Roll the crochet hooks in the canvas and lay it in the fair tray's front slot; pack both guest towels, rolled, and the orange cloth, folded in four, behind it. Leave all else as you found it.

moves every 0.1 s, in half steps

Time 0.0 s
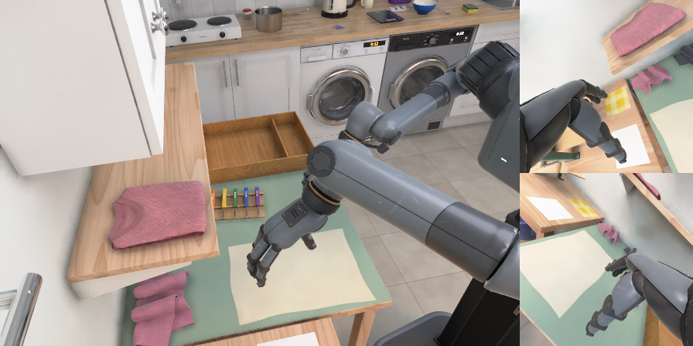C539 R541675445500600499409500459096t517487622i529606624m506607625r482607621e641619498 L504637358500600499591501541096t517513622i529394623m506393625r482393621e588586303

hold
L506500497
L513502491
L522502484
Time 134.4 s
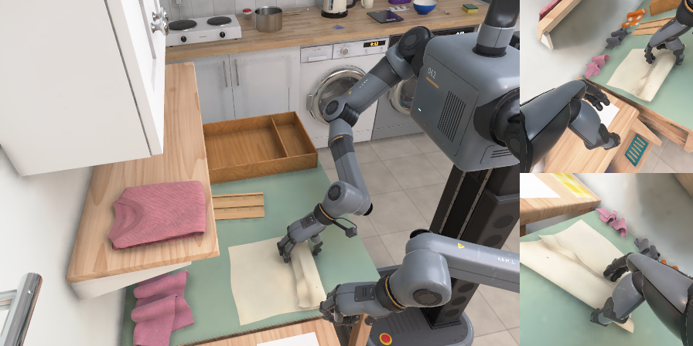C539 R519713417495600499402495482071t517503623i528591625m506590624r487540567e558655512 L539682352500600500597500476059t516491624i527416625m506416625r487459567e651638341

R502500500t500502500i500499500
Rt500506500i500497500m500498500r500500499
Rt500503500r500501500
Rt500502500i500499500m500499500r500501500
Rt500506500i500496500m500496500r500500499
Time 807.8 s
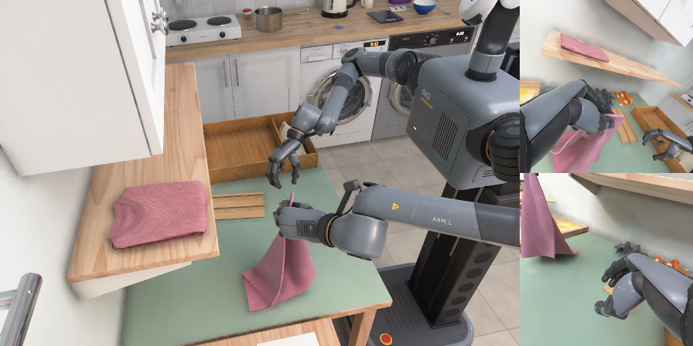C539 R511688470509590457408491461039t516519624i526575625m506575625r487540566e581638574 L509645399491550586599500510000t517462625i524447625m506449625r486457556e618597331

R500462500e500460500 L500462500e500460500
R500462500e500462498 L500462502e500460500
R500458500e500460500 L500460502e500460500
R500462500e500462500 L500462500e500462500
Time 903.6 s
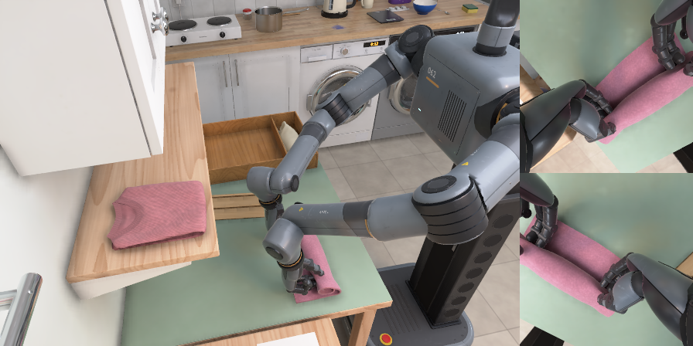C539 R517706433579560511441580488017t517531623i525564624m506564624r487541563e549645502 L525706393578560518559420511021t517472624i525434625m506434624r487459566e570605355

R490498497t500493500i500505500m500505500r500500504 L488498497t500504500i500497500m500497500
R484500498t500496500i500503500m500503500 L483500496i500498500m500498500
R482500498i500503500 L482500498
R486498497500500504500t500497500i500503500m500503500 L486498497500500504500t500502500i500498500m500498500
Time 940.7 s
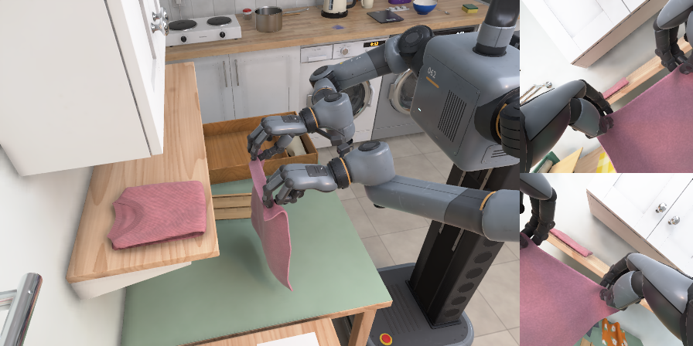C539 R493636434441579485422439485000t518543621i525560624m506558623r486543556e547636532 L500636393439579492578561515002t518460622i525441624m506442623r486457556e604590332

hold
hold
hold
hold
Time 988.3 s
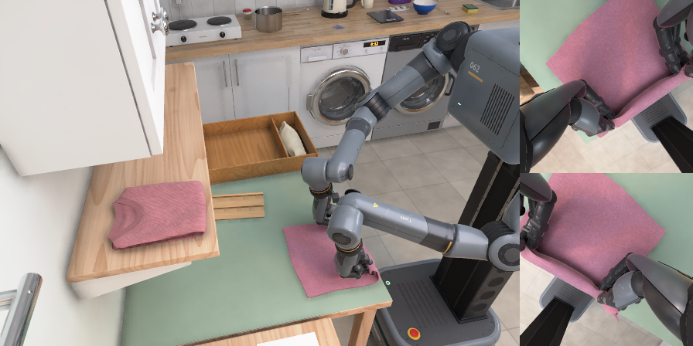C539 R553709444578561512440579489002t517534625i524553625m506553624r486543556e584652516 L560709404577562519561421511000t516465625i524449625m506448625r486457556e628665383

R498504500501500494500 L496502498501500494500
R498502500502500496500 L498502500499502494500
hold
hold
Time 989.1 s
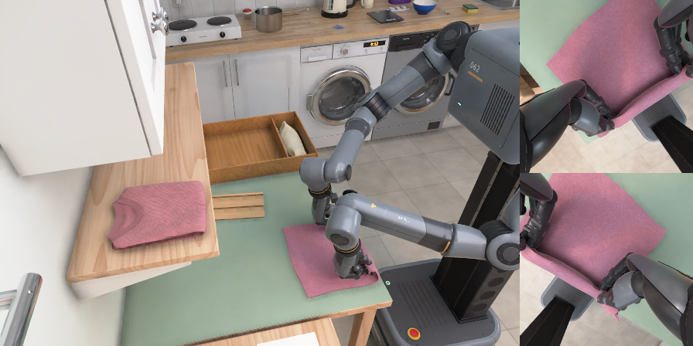C539 R552709444578561512440579489003t517534625i524554625m506553624r487542557e583652515 L560709404576562518561422512000t516465625i524448625m506448625r487458557e627665383

R498494500497502510500t500504498m500503500r500498509 L498494500499500508500t501495499i500497500m500498500r500501507
R496496500497500510500t500498499i501508499m500508500r500499508 L496496500499500508500t501502499i501492499m500493500r500500507
R496498498499500508500t500499500i500505500m500505501r500499505 L496496498499500510500t501500499i500496499m500496500r500501505
R492498499497500512500t500494500i501510500m500510500e497496512 L494498499497500512500t501506499i501491499m500491500
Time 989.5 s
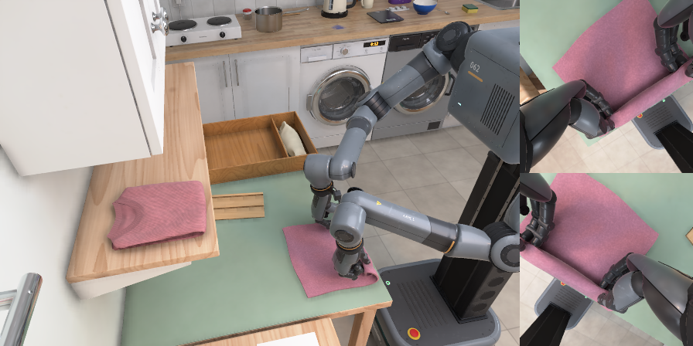C539 R551708444573567510434574488011t517533624i525561625m506561625r487540566e584652517 L559708404572568518566426512007t517465623i525441624m506441625r487459566e629665382

R490498497496500517500t500497500i500503500m500503500 L490498497496500517500t501503500i500497500m500498500
R486498497496500519500t500495500i500505500m500504500 L486498497496500519500t500507500i501494500m500494500
R486500497498500518500i500501500m500501500 L486500497498500518500t500503500i500498500m500497500
R488500499498500516500t500496500i500503500m500503500 L488500497498500516500t500506500i500495500m500494500
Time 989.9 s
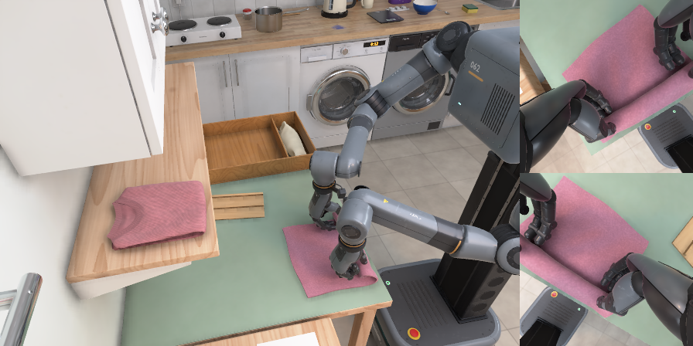C539 R548708443563577509424564486021t517528624i525566625m506566625r487540566e584652520 L555708403562577516576436514019t517471623i525435624m506435625r487460566e632666381

R492498499496500519500 L492498499496500519500t500503500i500498500m500498500
R498494500494500523500t500497500i500503500m500503500 L498494500494500523500t500504500i500497500m500497500
R504490502495500525500 L504490502495500525500i500498500m500498500
R508484501495500527500t500498500i500502500m500502500 L508484501495498527500t500503500i500497500m500497500
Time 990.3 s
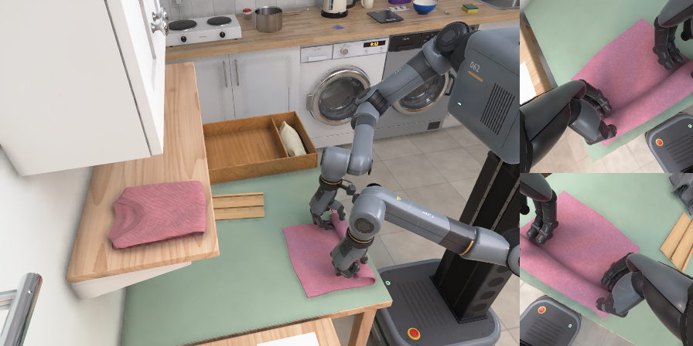C539 R547707443549587505415549484028t517525624i526569625m506569625r487540566e586653525 L555707403548587513585451516027t517475623i526431624m506431625r487460566e638667379

R508480501495500527500t500498500i500502500m500502500 L510480501495498527500t500503500i500497500m500497500e547506483
R508478501495500527500t500498500i500502500m500502500 L510480501495500527500
R508480503497500526500t500498500i500502500m500502500 L508482501495500527500t500503500i500498500m500498500
R510484503497500526500t500497500i500502500m500502500 L510484501495500525500m500498500
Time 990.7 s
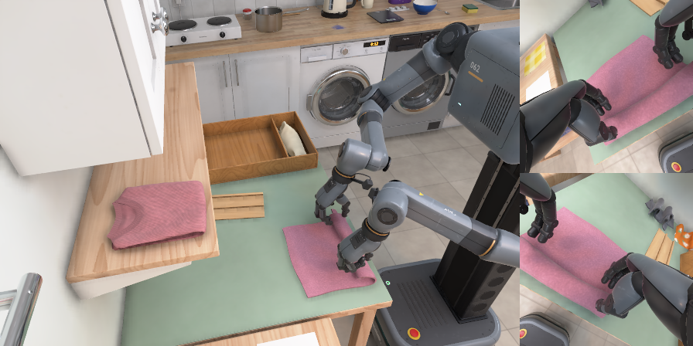C539 R548703444532595503407532482031t516523624i526571625m506571625r487540566e590655532 L556703403531595510593468518032t517478623i526429624m506429625r487460566e648669376

R512490503495500527500i500502500m500502500 L512490503495500525500t500502500i500498500m500498500
R512494503495500527500 L512496503495500527500
R512498503495500527500t500498500i500502500m500502500 L512498503495500529500t500502500i500498500m500498499
R514500503495500529500e517504524 L514500503495500529500m500499499
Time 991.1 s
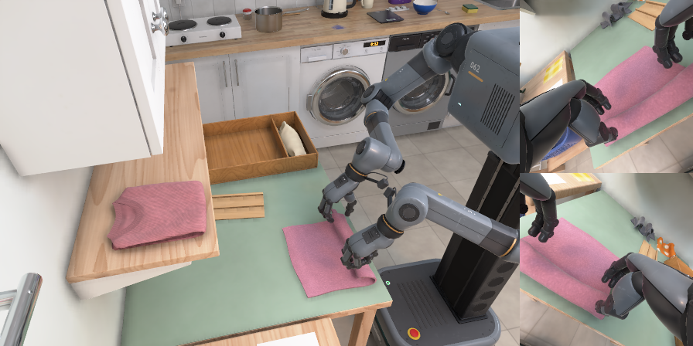C539 R550702444510600498402509482037t516520624i526574625m506574625r487540566e594657537 L558702404508600505598491519037t517480623i526426624m506426624r487460566e660669376

R516502502495500529500t500498500m500502500 L518502502495500529500t500502500i500498500m500498500
R519502504495500529500i500501500 L520502502495500529500
R523502504493500529500t501498500i500501500 L521502504495500531500t500502500
R523504504493500529500i500501500m500501500 L523504506495500531500m500499500
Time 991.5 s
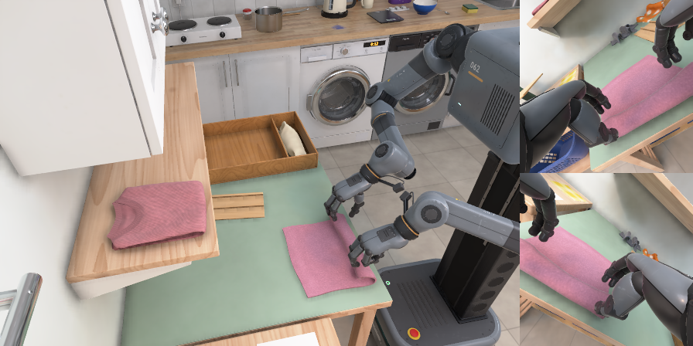C539 R554702445487599494403486482040t517518624i526575625m506575625r487540566e599658541 L561702404485599502597514518041t517482623i526425624m506425624r487460566e675668377

R523506504495500529500t500498500i500502500m500502500 L523504504493500529500i500499500m500499500
R523508506495500529500m500501500 L523506504493498529500m500499500
R525508505495500531500t500498500i500502500m500501500e519504512 L524510503495498529500t500502500i500498500m500498500
R527510507495500529500m500501500 L526512503495500529500
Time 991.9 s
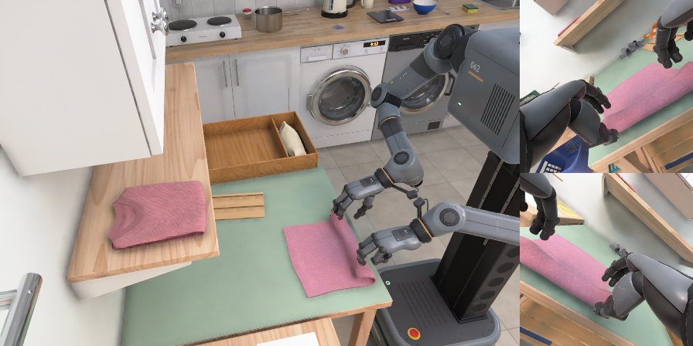C539 R558703446465593490408464483044t517517624i526577625m506577625r487540566e604660544 L566703405464593497592536518044t517483623i526423624m506423624r487460566e689665383

R525510505495500527500 L527510505495500527500m500499500
R516508502496500517500 L519508504496500517500
hold
hold
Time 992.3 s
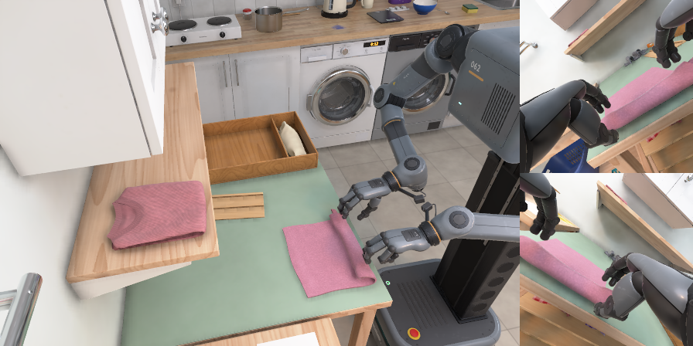C539 R561704446456589488412455484045t517516624i526577625m506578625r487540566e607661545 L569704406455589495588545517045t517484623i526423624m506422624r487460566e698663393

hold
hold
hold
R502498502
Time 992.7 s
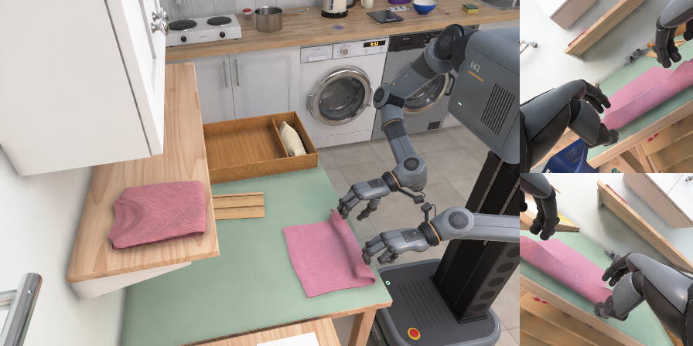C539 R561704446457589488412455484045t517516624i526577625m506578625r487540566e607661545 L569704406455589495588545517045t517484623i526423624m506422624r487460566e698663393

hold
hold
R498502498t500499500i500501500m500501500 L498502500t500501500i500498500m500499500
R496504498502500498500t500497500i500503500m500503500 L496504500502500498500t500503500i500497500m500497500
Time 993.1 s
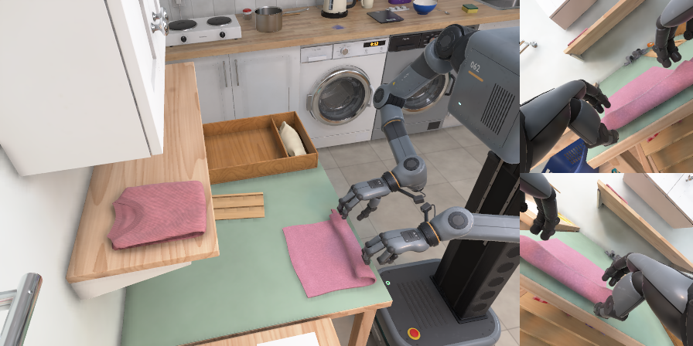C539 R561705446457589488412455484046t517516624i526578625m506578625r487540566e607661545 L568705406455589495588545517046t517484623i526422624m506422624r487460566e698664393

R494506499502500496500t500496500i500504500m500504500 L494508499502500496500t500504500i500496500m500496500
R494508499502498496500t500498500i500502500m500502500 L494510499501500494500t500503500i500498500m500498500
R492510499501498494500t500495500i500505500m500505500 L492512499501500494500t500506500i500495500m500495500
R490514499501500492500t500498500i500502500m500502500 L492514499501500492500t500502500i500498500m500498500
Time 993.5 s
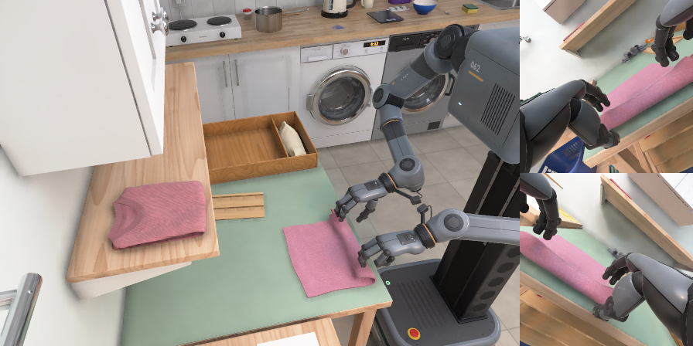C539 R559707446461591489410459482055t517511624i527583625m506583625r487540566e606661545 L567707405459591496590541517056t516490623i527417624m506417624r487460566e695665390

R494516499501500494500t500493500i501507500m500507500 L494514499501500492500t500507500i501493500m500493500
R496516498501500494500 L496516498501500494500
R498518500502500496500 L498518500500500496500
R500520500 L500518502e494504497
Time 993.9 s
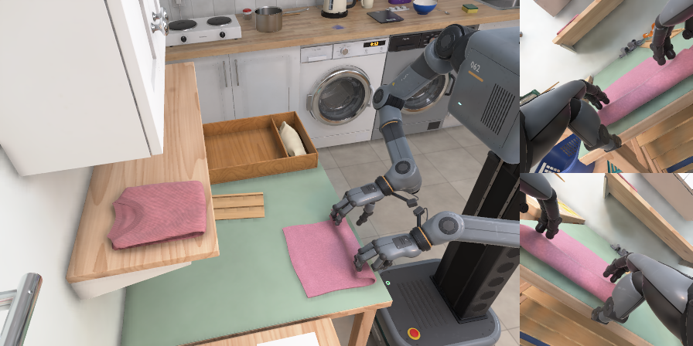C539 R558711445464593490409463482066t517506624i527588625m506588625r487540566e606661544 L566711405463593497591537518067t516495623i527412624m506412624r487460566e692666389

R502518500 L500516502e498502498
R500514500 L500516500e498502504
R500512500 L500512498e501502506
R500510500 L500508500
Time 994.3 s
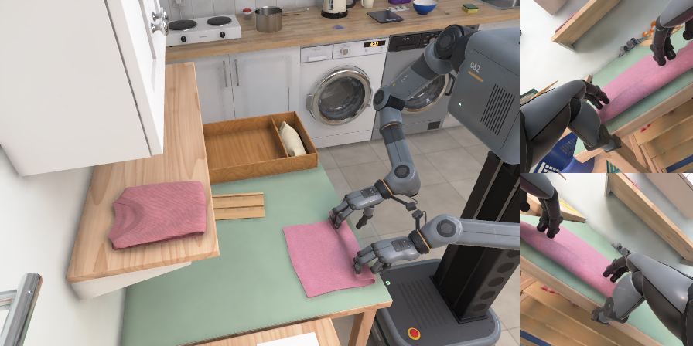C539 R559714445464593490409463482067t517506624i527588625m506589625r487540566e606662543 L566714405463593496591537517068t516495623i527411624m506411624r487460566e692666389

hold
hold
L500502500
Rm500499500
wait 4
R500502500
Rm500498499 Li500500501
hold
Lm500501500
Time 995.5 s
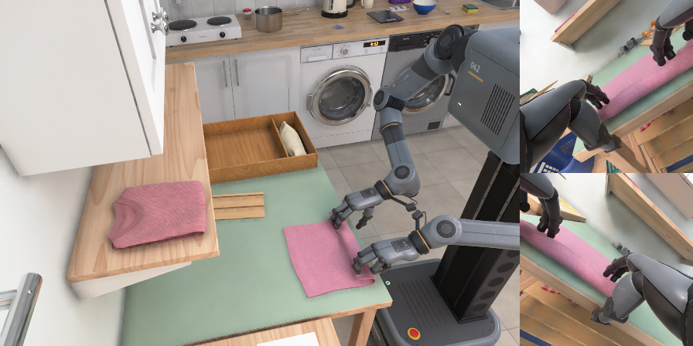C539 R559714445464593490409463482067t517505624i527589625m506588624r487540566e606662543 L566714405463593496591537517068t516496623i527411625m506411624r487460566e692666389

hold
Rt500501500 Lt500498500m500503500
R502500500498500504500t500505500i500497500m500498500 L504500500500500504500t501496500i500498499m500501500
R506500501499500508500t500502500m500498501 L508502499499500508500t501492501i500500499m500503500r500500499
R510502503499500510500t500502500i500498500 L508502501499500510500t500497500i500502499m500503500r500500501
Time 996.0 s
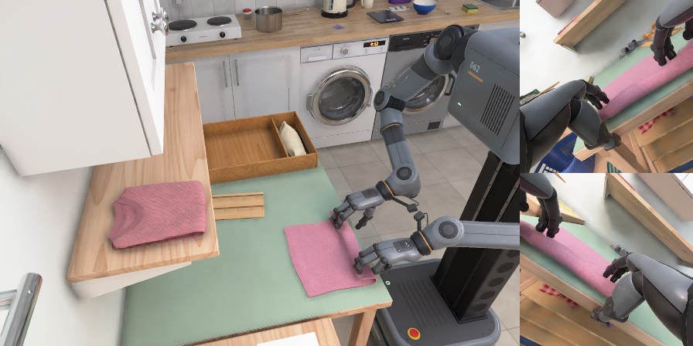C539 R559714446460591489411459482062t517508624i527586625m506587624r487540566e607662543 L567715405459591496590541517062t517490624i527411624m506412624r487460566e694666392

R510502503497500510500t500507500i500496500m500496500r500500498e500500500 L508500503497500510500t500498500i499505500m500505500r500500501
R508502501497500510500t500503500m500496500r500500501 L508500501497500510500i500502500m500501500
R506502501499500508500t500504500m500498500r500501500 L508502501499500510500t500495500i500503501m500502500r500500499
R508502501499500508500t500501500i500498500m500498500r500500501 L508502499499500510500t500499500i500503500m500502500r500500499e514494541
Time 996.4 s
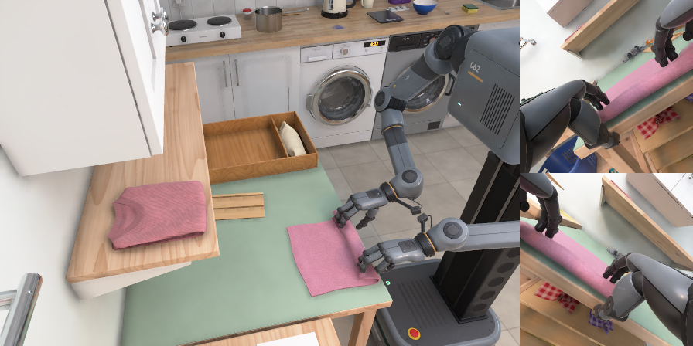C539 R561715446454588488414452483055t517512624i527583625m506584625r487541566e607663543 L568714406452588495586548517057t517488623i527414625m506415625r487460567e698665401

R510502503497500510500 L508502501497500510500t500499500i500502500m500501500e512494535
R510502503497500510500t500506500i500496500m500496500r500500499 L508500501497500510500t500495500i500504500m500503500r500500499e510494519
R508502501497500510500t500503500i500495500m500495500r500500501 L508502503499500510500t500496500i500504500m500505500r500500501e509494489
R508504501497500514500t500502500m500495500r500500501 L508504503497502514500i500505500m500505500r500500501e503492433
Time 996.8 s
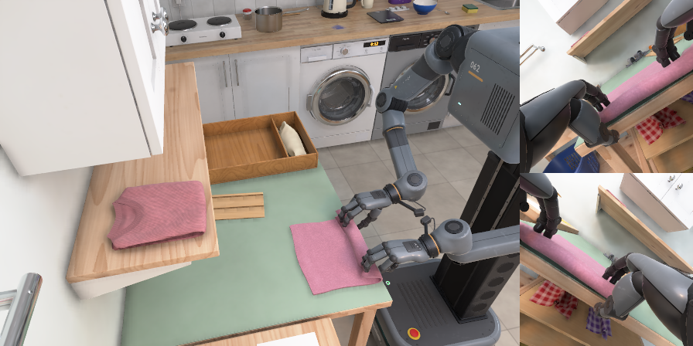C539 R563715446446583486418445484047t517516624i526579625m506580625r487540567e609663543 L570715406446584493582555516049t517484624i527419625m506419625r487460566e700664404

R508504501496500521500t500502500i500498500m500498500r500499500 L508504501496502519500t500498500i500505500m500505500e491490394
R508504501496500523500t500501500i500498500m500498500r500500499 L508502501496500523500t500501500i500501500m500501500e483488399
R510502501496500521500t500501500 L508502501498500522500t500496500i500502500m500502500r500500499e480490428
R510502501496500521500t500505499i500496499m500496499r500501499 L508504503496500523500t500499500i500502500m500502500r500499500
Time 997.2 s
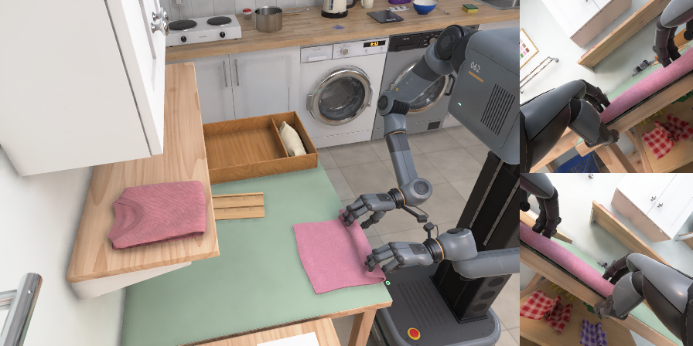C539 R564715446434573484428432486044t517517624i526577625m506578625r487540566e610664541 L572715406433574491572568514044t517483624i526422625m506421625r487460566e698662385

R510504503496500523500t500504500i500496500m500495500r500500501 L511504505496500523500i500501500m500501500r500499500
R510506503496500523500t500499500i500499500m500498500r500500501 L510502503496502523500t500495499i500504499m500504499r500500499
R508504501496500521500t500502500i500499500m500499500r500499500 L508504501496502523500t500496500i500505500m500505500r500501500
R508504501496500521500t500501500i500498500m500498500r500500501 L508504501496500523500m500505500
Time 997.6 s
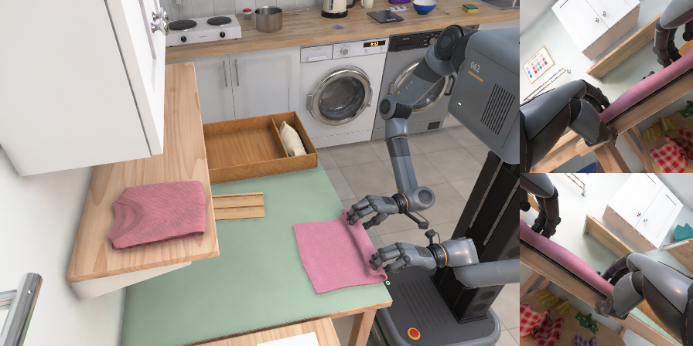C539 R566715447422560482441420488038t517520623i526575624m506575624r487540566e611666538 L573716407421560489559580511036t517479623i526426624m506425625r487460566e693661378

R508504501496500521500i500499500m500499500r500500499 L508504503496500521500t500502500i500500501m500501500r500500501
R506502501497500512500t500506499i500497500m500496499r500501498 Lt500497500i500501500m500502500r500500499
Rt500499500i500501500m500499500r500501500 Lt500499500i500502500m500502500r500499500
Rt500504500i500498500m500498500r500500501 L500500500500500500500t500497500i500503500
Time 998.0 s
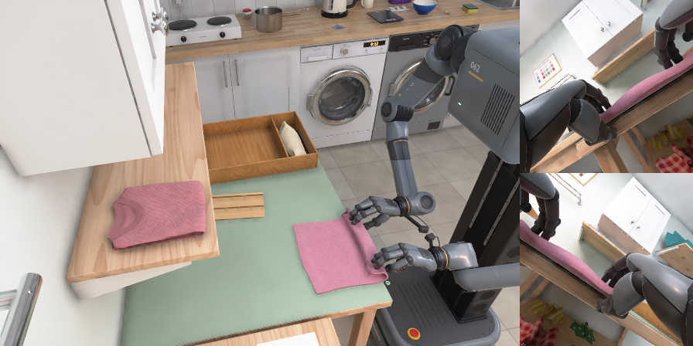C539 R567716447418554481447416490034t517523623i526573624m506573624r487541566e612667536 L574716407417554488553584510033t517478623i526428625m506427625r487460566e691662377

Rt500499501 Lt500493499i500506499m500504499r500500498
Rt500502500 Lt499500500i500501500m500501500r500501500
Rt500507498i500496499m500496499r500500498 Lt500502500i500499500
Rt500499500i500499500m500499500r500499500
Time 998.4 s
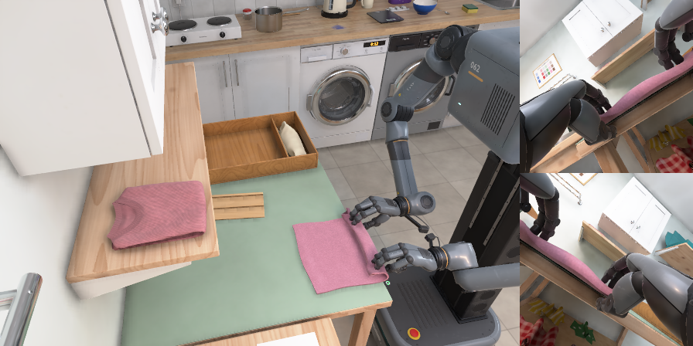C539 R567716447418554481447416490027t517527623i526570624m506570624r487540566e612667536 L574716407417554488553584510031t517477623i526429625m506429624r487460566e691662377

Rr500500501
Ri500501501r500500501
hold
hold
R496504500t500502500i500497500m500498500 L498502500500498500500t500499500i500503500m500502500
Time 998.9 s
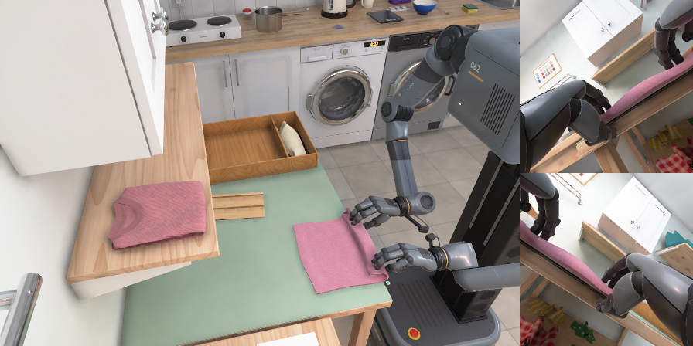C539 R567716447418554481447416490032t517523623i526572625m506571624r487540567e612667536 L574716407417554488553584510032t517477623i526429625m506429625r487460566e691662377

R494506501500500502500t500503500i500498500m500499500 L496504500i500501500m500501500r500499500
R496504502499500506500t500507499i500496499m500497499r500500498 L498504500499498506500t500495499i500503499m500503499r500499499
R502504502497500512500t500503500i500496499m500496500r500500499 L502504500497500512500t500496500i500503500m500504500r500500501
R504504502496500517500t500502500m500499500 L502504500496500517500t500500501i500501500m500501500r500500501
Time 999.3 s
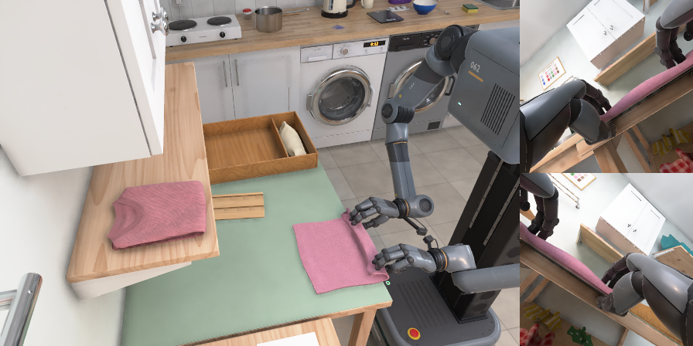C539 R566716447414548480453412491024t517528623i525569624m506568624r487540566e612668534 L574716407414548487548587509025t517474623i525432625m506432624r487460566e689663378

R506504501498500516500t500499500i500498500r500500501 L504502502496500517500t500499500i500502500m500501500r500500499
R506504499497500514500t501500500i500499500m500499500 L504502502498500516500t500500501i500502500m500502500r500499500
R504502500497500514500t500504499i500498499m500497499r500500499 L504502502497500514500t500498500i500501500m500501500r500500501
Rt500503500i500495500m500495500r500500501 L502502502499500508500t500494499i500503499m500503499r500500499
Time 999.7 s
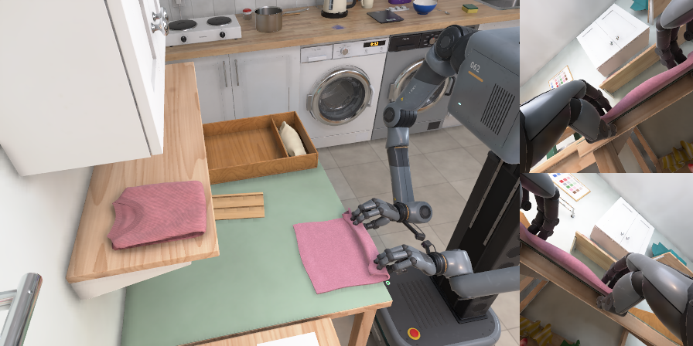C539 R567716447410538479463407493022t517529623i525568624m506568624r487540566e613669530 L575716407409538486537592507024t517473624i525433625m506432624r487459567e686665379

Ri500496500r500500501 L500500500t500496500i500505500m500504500r500501500
R500498500t500502501m500496501r500500501 L500496500t500496500m500504500
Ri500495500m500495500 L500496500i500504500m500504500r500500501
R500496500t500503500m500494499 L500496500500500498500t500496500i499506500m500505500
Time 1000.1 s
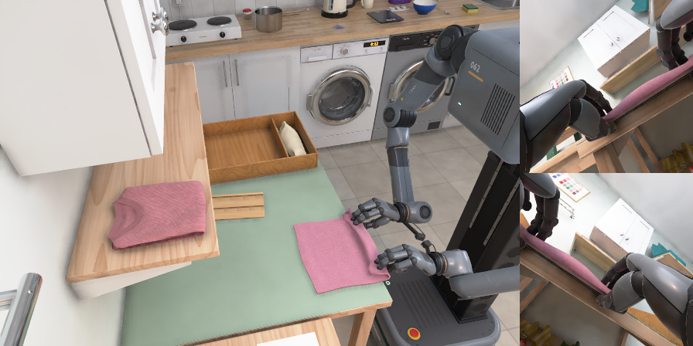C539 R567716447410538479463407493016t517531624i525564625m506564625r487540567e613669530 L575716407409538486537593507016t517469624i525437625m506436625r487460567e685665379

R500494500500500498500t500505500i499494500m500493499 L500496500m500505500
R498494500i499493499m500493499 L498494500t500496500i499506500m500505500
R498496500t500505500i499493499m500494499 L498494500t500495500i499508499m500506499
Rt500506499i499492499m500493499 Lt500494500i499509499m500507499
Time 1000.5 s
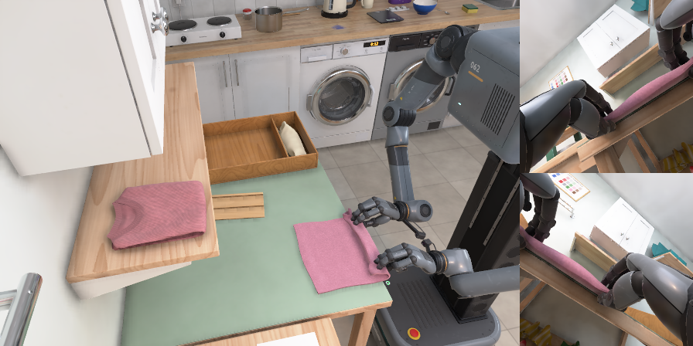C539 R567715447410538479462408493010t517534624i525560625m506560626r487540567e612669531 L574715407409538486538592507010t517467624i525441626m506440625r487460567e686665378

R500498500t500505499m500493499 Lt500498499i499509499m500507499
Rt500504499i500496499m500497499 Li500504498m500507499
Rt501510498i499493498m500494497r500500499 Lm500508499
Rt501515496i499491497m500492496r500500497 Lt500495499i500505498m500503498
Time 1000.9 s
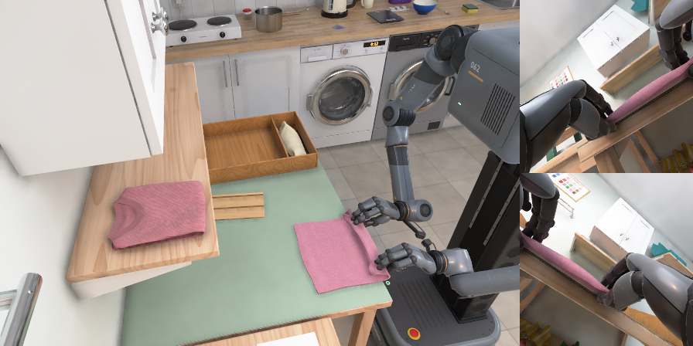C539 R567714447410538479462408493008t517534624i525559626m506559626r487540566e612669531 L574714407409538486538592507010t517470624i524442625m506444626r487460567e686665378

Rt502517494i499489496m500490495 Lt501490498i499509498m500504497r500500499
Rr500500497 Lt501485496i499512497m500506496r500500497
Rt502516495r500500497 Lt502483495i499513496m500509496
Rr500500497 Lr500500497
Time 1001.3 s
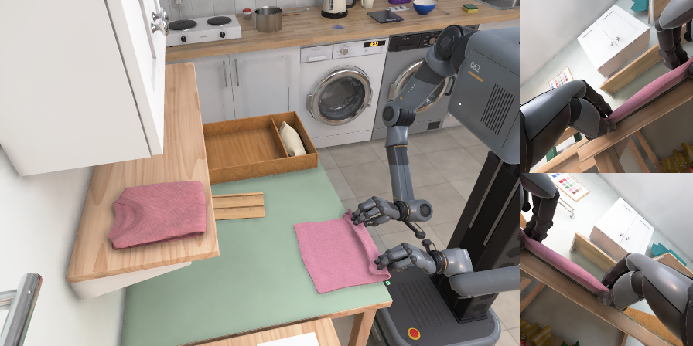C539 R567714447410538479462408493007t516535624i525559626m506558626r487540562e612669531 L574714407409538486538592507007t516468624i524444626m506443625r487460564e686665378

Rr500500497 Lr500500497
R500500500500500496500r500500497 L500498498502500496500r500500497e510498503
R500498500501500492500 L502496498501500492500r500500497
R502494500503500490500r500501498 L502496500503500488500r500500497
